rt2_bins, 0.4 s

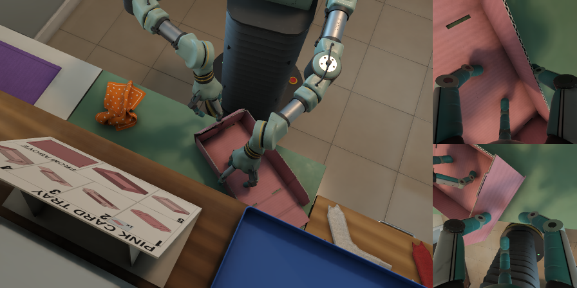R 562 -88 101, 22 26 -94, -61 -71 -34, 55, tips 0 -36 147, 31 18 147, -31 18 147. L 736 36 28, 31 -25 -92, 70 -59 40, 86, tips 0 53 146, 43 -26 146, -43 -25 146. Base. Camera 1122 56 1191, -38 -8 -92, -28 96 3

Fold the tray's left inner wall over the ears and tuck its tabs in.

0 132 134 125 128 128 128 153 128 127 128 128 128 128 128 128 128 128 128 128 128 128 128 127 128 128 128 128 128 128 128 128 128 128 128 128
